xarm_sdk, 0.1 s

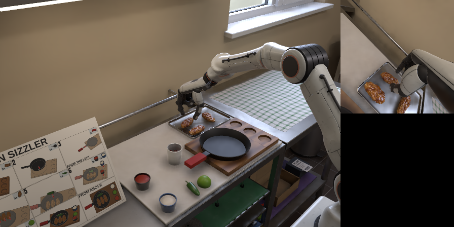R 821 -141 71, 2 0 -100, 97 25 2, 25, tips 21 34 176, 22 99 178, 9 62 105, -14 57 94, -30 55 84. Base. Camera -54 759 798, 64 -58 -50, -67 -75 0
arm.set_servo_cartesian([820.7, -141.3, 71.4, 178.8, 0.1, 104.4])
arm.set_gripper_position(158)
arm.move_thumb(21.4, 33.9, 176.4)
arm.move_index(21.6, 99.4, 178.0)
arm.move_middle(9.2, 61.6, 105.1)
arm.move_ring(-13.8, 56.9, 93.9)
arm.move_little(-30.3, 54.9, 84.5)
base.move(0.0, 0.0, 0.0)

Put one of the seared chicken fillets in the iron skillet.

arm.set_servo_cartesian([820.1, -138.7, 57.3, 178.8, 0.3, 104.4])
arm.set_gripper_position(176)
arm.move_thumb(21.2, 31.5, 176.4)
arm.move_index(21.5, 100.8, 178.0)
arm.move_middle(9.2, 61.3, 104.6)
arm.move_ring(-13.9, 56.8, 93.7)
arm.move_little(-30.1, 54.9, 84.5)
base.move(-0.1, -0.2, 0.0)
